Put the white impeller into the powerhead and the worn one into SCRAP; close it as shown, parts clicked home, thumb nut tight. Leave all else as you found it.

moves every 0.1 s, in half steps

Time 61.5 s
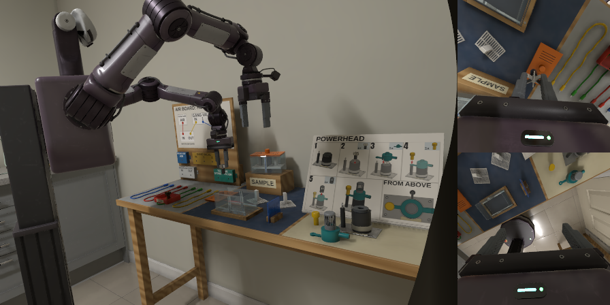C508 R519519493500600500548500412110e468445438 L487567582501600500405501532025e416474591

L503502498501500502500 B524485469
B530482461
B534479455
B537477450
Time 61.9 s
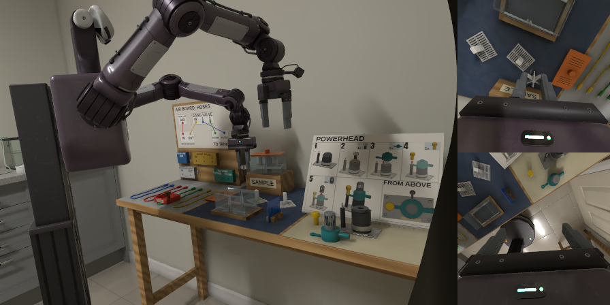C508 R532520478500600500540500408110e476446427 L508567570500600500409500541025e442475584

B540474446
B542473442
B543472441
B543472440
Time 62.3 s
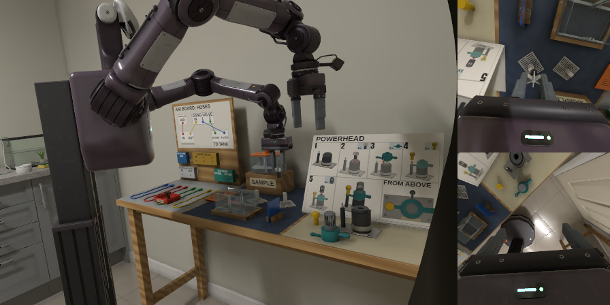C508 R550520444500600500521500402110e484445406 L545567539500600500418500558025e478474568

B543472441
B542473443
B540474446
B536476450
